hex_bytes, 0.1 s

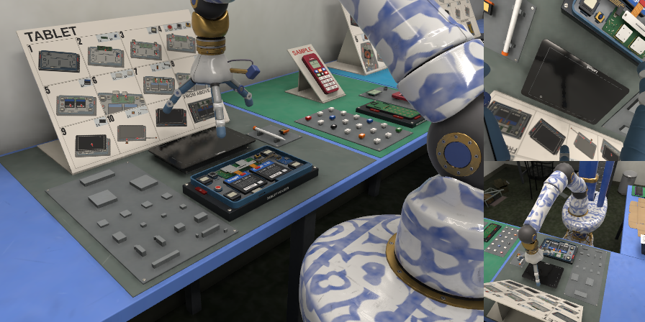R -66 353 905, -1 100 0, -74 -1 -68, 142, tips 0 -109 127, 94 55 130, -93 54 130. Base. Camera 419, 0 45 89, 100 1 0

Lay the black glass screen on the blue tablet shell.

7FF80083680080080000080084F8437AF7C28468667BD84F800800800
